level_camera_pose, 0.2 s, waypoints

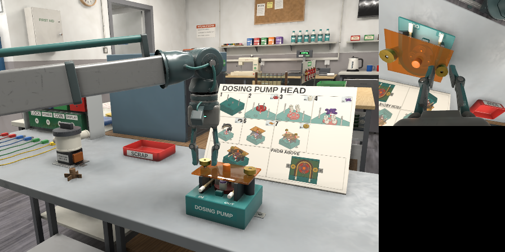R 32 243 693, 0 100 0, -99 0 16, 33. Base. Camera 1241, -1 23 97, 100 3 0
R508561423500600500401500516033 B500500500

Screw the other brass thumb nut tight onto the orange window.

R508561423500600500415500447033
